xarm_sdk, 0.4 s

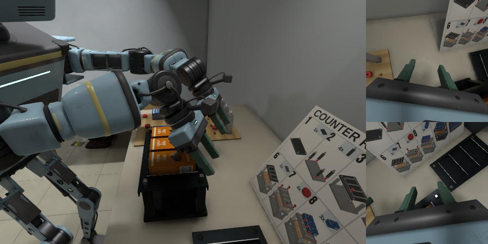R 740 -72 995, 56 -4 -82, -8 -100 -1, 53. L 758 139 980, 56 -4 -83, -8 -100 -1, 58. Base. Camera 772 -441 1307, -23 84 -48, 97 25 -2
right.set_servo_cartesian([740.3, -72.1, 995.3, -179.4, -34.5, -5.0])
right.set_gripper_position(408)
left.set_servo_cartesian([758.4, 139.5, 979.7, -179.6, -34.2, -4.9])
left.set_gripper_position(446)
base.move(0.0, 0.0, 0.0)

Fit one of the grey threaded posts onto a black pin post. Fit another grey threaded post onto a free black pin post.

right.set_servo_cartesian([740.1, -72.0, 995.5, -179.4, -34.4, -5.0])
left.set_servo_cartesian([758.3, 139.6, 979.8, -179.6, -34.2, -4.9])
base.move(25.3, 21.0, 6.2)
